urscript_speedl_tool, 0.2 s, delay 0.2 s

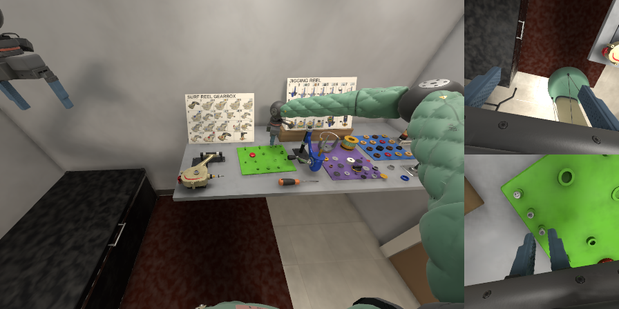R 241 576 773, 0 100 0, -20 0 -98, 19. L -535 193 438, 0 100 0, 100 0 7, 110. Base. Head -4 41. Camera 1426, 0 66 75, 100 0 0

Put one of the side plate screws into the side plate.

speedl(in_tool([0.000, 0.000, 0.003, 0.00, 0.00, 0.00]), a=5) # right
rq_move(255) # right
speedl(in_tool([0.000, 0.000, 0.000, 0.00, 0.00, 0.00]), a=5) # left
rq_move(0) # left
set_base([0.000, 0.000, 0.00])
set_head([0.00, 0.00])
